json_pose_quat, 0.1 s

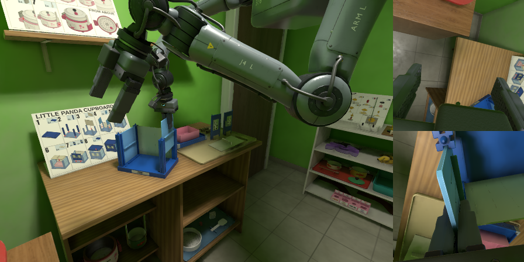R 364 -290 222, -8 -15 -99, 89 -46 -1, 8. L 524 127 410, 49 -11 -86, 47 -80 37, 94. Base. Camera 424 587 500, -20 -92 -33, -98 21 2
{"right": {"position": [0.364, -0.290, 0.222], "rotation": [0.041, 0.852, 0.517, -0.074], "gripper": 0.008}, "left": {"position": [0.524, 0.127, 0.410], "rotation": [0.130, 0.920, 0.290, 0.228], "gripper": 0.094}, "base": [0.000, 0.000, 0.000]}

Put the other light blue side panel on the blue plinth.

{"right": {"position": [0.364, -0.290, 0.183], "rotation": [0.041, 0.852, 0.518, -0.072], "gripper": 0.000}}
